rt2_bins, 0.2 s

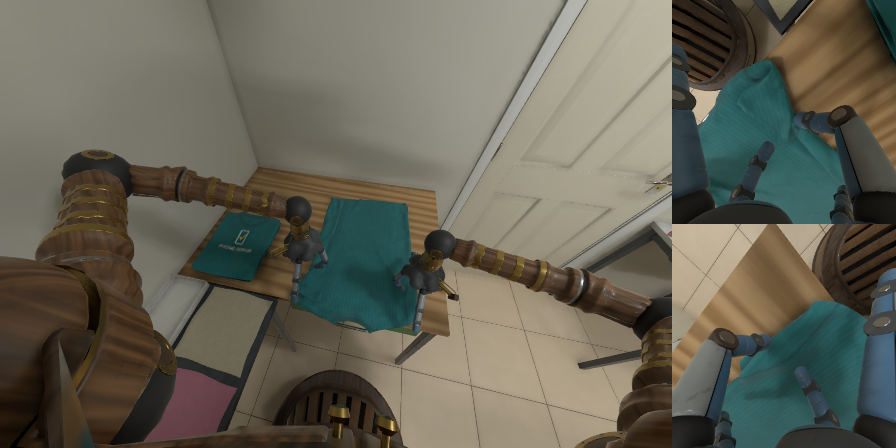R 516 -201 841, 0 0 -100, 1 100 0, 56, tips 0 -38 179, 144 0 159, 0 38 179, -146 0 158. L 520 200 895, -1 0 -100, 1 100 0, 50, tips 0 35 179, 146 0 158, 0 -35 179, -144 0 160. Base. Head 11 49. Camera 113 14 1625, 64 12 -76, 18 -98 0

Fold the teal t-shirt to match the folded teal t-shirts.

0 125 128 118 128 128 128 182 128 128 128 128 128 128 128 128 128 128 128 128 128 128 128 128 128 128 190 128 128 128 128 128 128 128 128 128 128 128 128 128 128 128 128 128
